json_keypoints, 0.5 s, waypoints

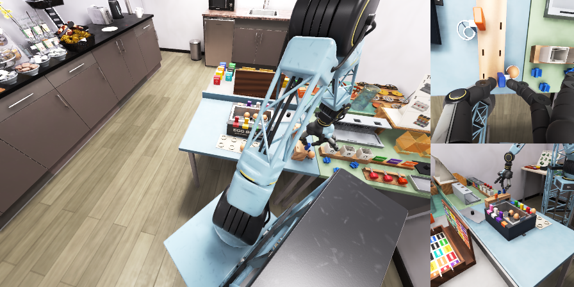R 84 -623 899, 0 -17 -99, -81 -58 10, 19, tips 0 -24 175, 30 124 158, 0 19 177, -30 123 158. Camera -2 153 1583, 48 -41 -77, -65 -76 0
{"arm": {"points": [84.5, -602.7, 1017.6, 99.8, -611.9, 897.3, 68.0, -634.6, 901.4], "thumb": [0.0, -23.9, 175.0], "index": [30.3, 123.7, 158.0], "middle": [0.0, 18.7, 177.0], "ring": [-30.3, 122.9, 158.0]}}

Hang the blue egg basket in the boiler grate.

{"arm": {"points": [84.2, -602.7, 1005.2, 100.5, -611.3, 884.9, 67.3, -635.0, 889.0], "thumb": [0.0, -23.4, 176.3], "index": [30.3, 125.8, 156.5], "middle": [0.0, 21.2, 177.9], "ring": [-30.3, 124.7, 156.5]}}
